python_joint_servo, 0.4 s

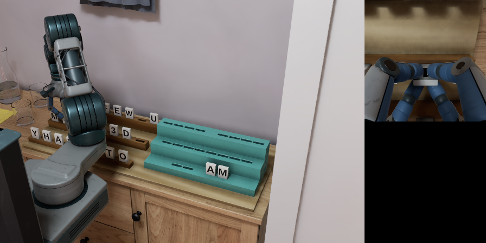R joints -3 -46 31 98 0 50 4, 491 323 82, 0 0 -100, 70 71 0, 16, tips 0 -17 157, 17 0 157, 0 18 157, -18 0 157. Torso joints 582. Base. Camera -654 -722 917, 78 36 -51, 42 -91 -1
arm.servo_j([-0.060, -0.805, 0.548, 1.715, -0.003, 0.881, 0.074])
arm.gripper.move(0.016)
arm.move_thumb(0.000, -0.017, 0.157)
arm.move_index(0.017, 0.000, 0.157)
arm.move_middle(0.000, 0.018, 0.157)
arm.move_ring(-0.018, 0.000, 0.157)
torso.move(0.582)
base.move(0.000, 0.000, 0.000)

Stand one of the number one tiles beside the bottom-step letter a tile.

arm.servo_j([-0.068, -0.795, 0.480, 1.692, -0.003, 0.971, 0.072])
arm.gripper.move(0.001)
arm.move_thumb(0.000, -0.010, 0.154)
arm.move_index(0.007, 0.000, 0.152)
arm.move_middle(0.000, 0.007, 0.152)
arm.move_ring(-0.006, 0.000, 0.151)
